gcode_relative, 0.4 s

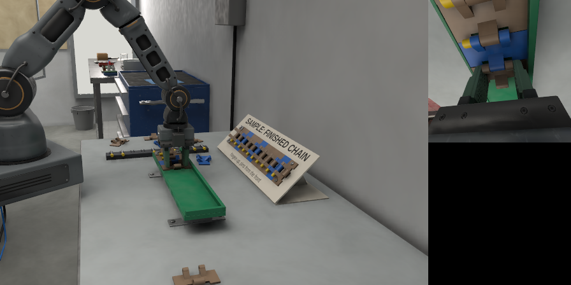R 418 -195 69, -1 0 -100, 87 -49 -1, 42. Base. Camera -300 -1019 459, 70 65 -29, 69 -72 2

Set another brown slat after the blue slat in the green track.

G91 G1 X0.0 Y0.0 Z0.0 A0.0 B0.0 C0.0 S56.7
